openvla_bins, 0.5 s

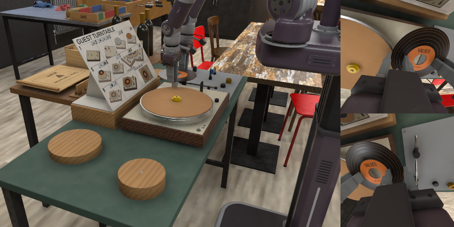R 62 -218 1476, -8 94 33, 37 -28 89, 35. L 9 -159 1357, 2 82 57, 38 -53 76, 34. Base. Camera 608, 2 -89 -46

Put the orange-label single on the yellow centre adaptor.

128 128 128 128 128 128 87 128 128 128 128 128 128 86 92 233 128
